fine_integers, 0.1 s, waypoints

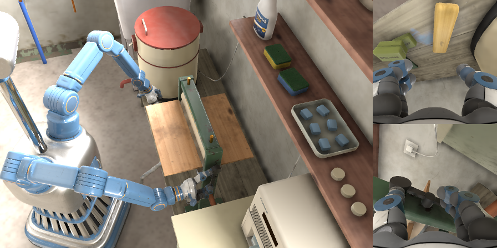R 734 13 830, 84 54 0, 21 -33 -92, 59, tips 0 -65 119, 10 13 113, -15 21 117. L 335 577 579, 46 10 -88, -21 98 0, 73, tips 0 49 116, 15 -47 118, -16 -47 117. Camera 784 -669 2163, -13 58 -80, 97 26 3
73361,1252,83040,-16056,4967,-10899,5918,0,-6503,11859,969,1271,11275,-1496,2080,11745,33486,57659,57918,-2727,26418,733,7318,0,4859,11570,1486,-4717,11751,-1554,-4719,11746

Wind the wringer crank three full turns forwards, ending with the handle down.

73506,1235,81630,-16324,5254,-10764,6591,0,-7162,11576,963,1246,11258,-1478,2028,11756,33448,57696,57808,-2735,26421,727,7443,0,4960,11558,1486,-4783,11742,-1554,-4709,11745
